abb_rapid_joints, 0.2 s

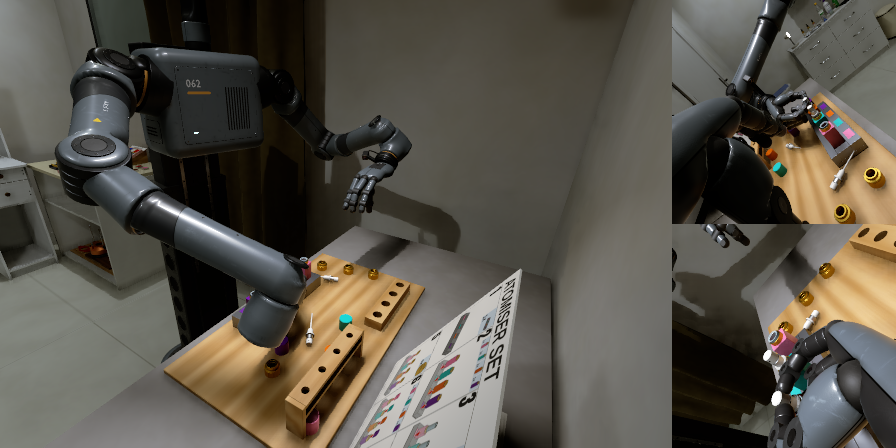R joints 55 39 -72 58 141 -92 -16, 437 -105 102, -96 19 -21, 25 91 -34, 1, tips 17 33 108, 25 56 109, 6 44 67, -13 41 60. L joints 0 47 0 120 98 -77 -56, 447 193 181, 5 -34 -94, -12 93 -35, 96, tips 17 13 122, 29 -106 123, 6 -107 125, -18 -107 121. Torso joints 705. Camera 925 -482 493, -58 70 -40, 76 65 4
T_ROB_R: MoveAbsJ [55.0,38.5,-71.7,57.9,141.0,-91.6,-16.3], vmax, fine, tool0;
T_ROB_R: g_MoveTo 0.8;
T_ROB_R: Set_thumb [16.8,32.6,107.6];
T_ROB_R: Set_index [24.7,55.7,109.4];
T_ROB_R: Set_middle [5.6,44.2,67.0];
T_ROB_R: Set_ring [-13.4,41.5,60.0];
T_ROB_L: MoveAbsJ [0.2,46.6,-0.1,120.3,98.5,-77.4,-56.1], vmax, fine, tool0;
T_ROB_L: g_MoveTo 96.0;
T_ROB_L: Set_thumb [16.9,12.7,122.0];
T_ROB_L: Set_index [29.1,-106.0,123.5];
T_ROB_L: Set_middle [5.6,-106.9,124.6];
T_ROB_L: Set_ring [-18.0,-107.0,121.0];
Set_torso [704.6];

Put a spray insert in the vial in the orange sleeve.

T_ROB_R: MoveAbsJ [55.0,38.6,-71.7,58.1,141.0,-91.5,-16.3], vmax, fine, tool0;
T_ROB_R: g_MoveTo 0.0;
T_ROB_R: Set_thumb [16.8,33.6,107.6];
T_ROB_R: Set_index [24.7,54.7,109.4];
T_ROB_R: Set_middle [5.6,44.1,66.4];
T_ROB_R: Set_ring [-13.4,41.5,60.1];
T_ROB_L: Set_thumb [16.8,12.6,122.0];
